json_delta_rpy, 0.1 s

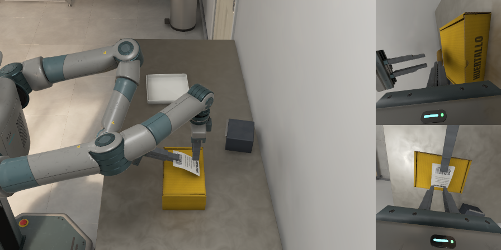R 745 -5 188, 0 0 -100, -1 100 0, 30. L 672 3 149, 94 1 -34, -34 0 -94, 0. Base. Camera 657 -1040 1316, 4 72 -69, 100 -1 4

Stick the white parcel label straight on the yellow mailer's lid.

{"right": {"position": {"x": 0.1, "y": 0.2, "z": -11.3}}, "left": {"position": {"x": -2.3, "y": -0.5, "z": -8.8}}}
